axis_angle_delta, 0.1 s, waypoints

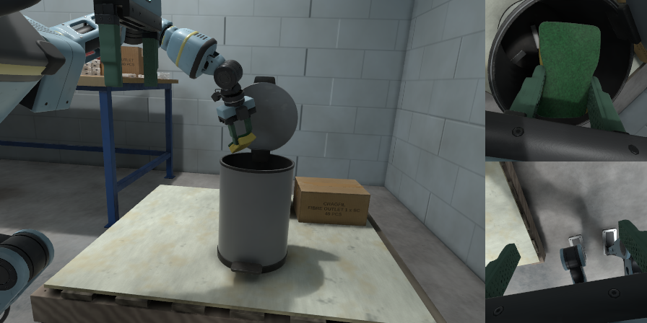R 467 89 737, 0 0 -100, 0 -100 0, 110. L 575 622 565, 20 30 -93, 77 54 34, 44. Camera 676 -361 737, -10 96 -25, 99 11 4

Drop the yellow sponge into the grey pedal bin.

right position: 0.0 0.0 0.0
left position: 3.4 -1.2 -3.6; rotation: 0.51 0.63 -0.58 3.0; gripper: 4.1
